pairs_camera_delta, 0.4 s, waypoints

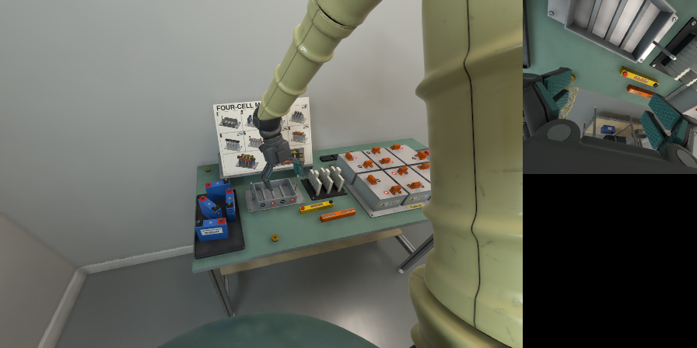R 84 26 683, 29 86 42, 90 -40 19, 112. Base. Camera 627, 0 -76 -65

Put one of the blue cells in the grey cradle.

position x=-151 y=-10 z=+11 rotation rx=+9.2 ry=-4.6 rz=+6.3 | base forward=+0 left=+0 turn_left=+0.0
